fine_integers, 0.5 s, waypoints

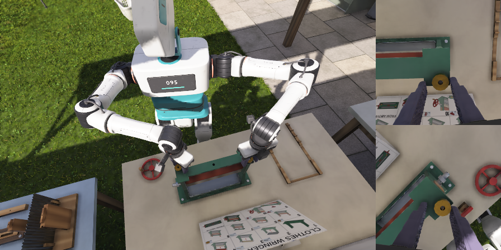R 453 17 275, 0 -1 -100, -64 -77 1, 44. L 442 307 275, 0 0 -100, -34 94 0, 44. Base. Camera 726 113 1017, -54 -7 -84, 1 100 -9
45300,1677,27505,29464,-10678,11,4370,44182,30684,27523,5467,-30915,-5,4385,0,0,0

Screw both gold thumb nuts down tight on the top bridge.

46334,4665,27505,29465,-10689,18,4370,46153,28161,27523,5639,-30893,10,4385,-7,-7,5
